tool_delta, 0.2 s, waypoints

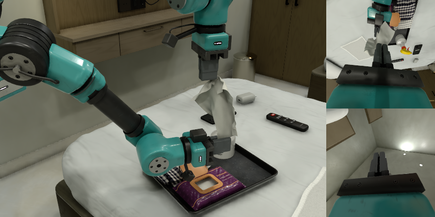R 152 478 768, 97 -1 26, -26 -1 97, 2. L 100 283 765, 0 100 0, -26 0 97, 2. Camera 1170, -1 44 90, 100 2 0

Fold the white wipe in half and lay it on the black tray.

R504499502500501500503 L500500500500500501501
